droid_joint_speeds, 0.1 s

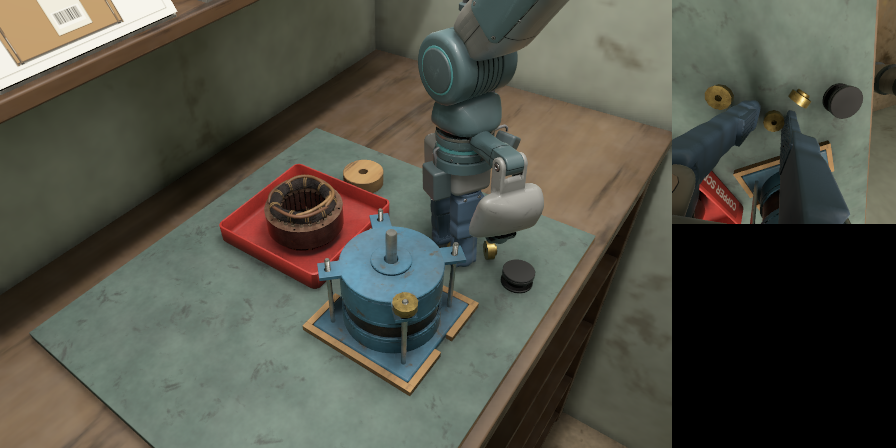R joints 42 45 100 3 43 -79, 434 -351 25, -7 11 -99, -57 81 13, 31. Torso joints 248. Camera 412 180 545, 25 -71 -66, -96 -28 -6

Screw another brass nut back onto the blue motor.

[0.00, 0.02, -0.03, 0.00, 0.04, 0.00, 1.00, 0.000]
